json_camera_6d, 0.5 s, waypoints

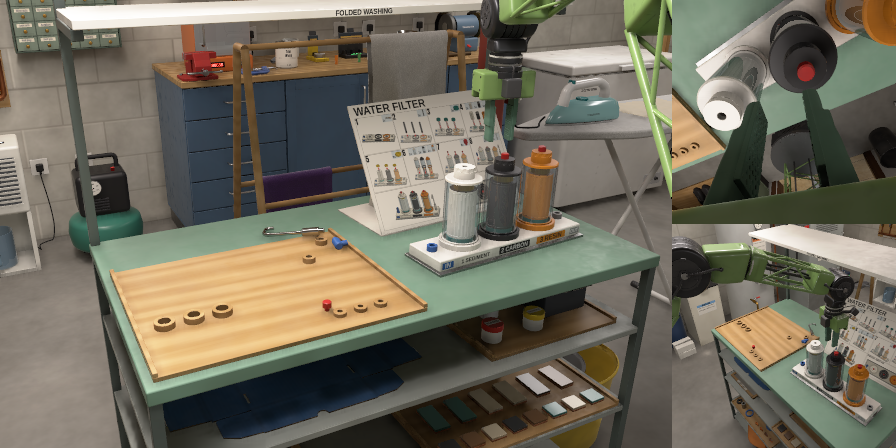R 324 -167 1348, 1 93 38, 97 -10 22, 32. Base. Camera 592, 0 -93 -38
{"arm": {"position": [0.324, -0.167, 1.348], "rotation": [-0.242, -0.365, 0.899, 0.970, -0.096, 0.222], "gripper": 0.032}, "base": [0.000, 0.000, 0.000]}

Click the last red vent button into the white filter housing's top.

{"arm": {"position": [0.200, -0.094, 1.269], "rotation": [-0.495, -0.325, 0.806, 0.869, -0.194, 0.456], "gripper": 0.032}, "base": [0.000, 0.000, 0.000]}
